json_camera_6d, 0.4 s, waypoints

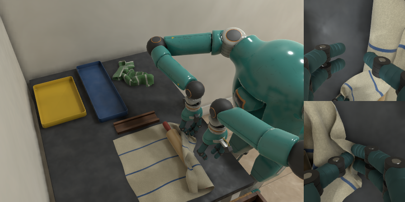R 163 132 1210, 0 74 67, 94 -24 26, 0, tips 0 -10 147, 12 4 148, -12 4 147. L 216 200 1030, -1 74 68, -92 26 -30, 23, tips 0 21 145, 12 -20 147, -12 -19 146. Base. Camera 932, 0 -74 -67
{"right": {"position": [0.163, 0.132, 1.210], "rotation": [-0.351, -0.631, 0.692, 0.936, -0.238, 0.258], "gripper": 0.000, "thumb": [0.000, -0.010, 0.147], "index": [0.012, 0.004, 0.148], "middle": [-0.012, 0.004, 0.147]}, "left": {"position": [0.216, 0.200, 1.030], "rotation": [0.395, 0.623, -0.675, -0.919, 0.262, -0.295], "gripper": 0.023, "thumb": [0.000, 0.021, 0.145], "index": [0.012, -0.020, 0.147], "middle": [-0.012, -0.019, 0.146]}, "base": [0.000, 0.000, 0.000]}

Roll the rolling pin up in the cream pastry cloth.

{"right": {"position": [0.162, 0.126, 1.202], "rotation": [-0.342, -0.633, 0.695, 0.940, -0.228, 0.254], "gripper": 0.000, "thumb": [0.000, 0.004, 0.141], "index": [0.012, -0.008, 0.143], "middle": [-0.012, -0.005, 0.143]}, "left": {"position": [0.215, 0.200, 1.030], "rotation": [0.395, 0.623, -0.675, -0.919, 0.263, -0.295], "gripper": 0.024, "thumb": [0.000, 0.020, 0.145], "index": [0.012, -0.020, 0.147], "middle": [-0.012, -0.020, 0.146]}, "base": [-0.001, 0.000, 0.000]}
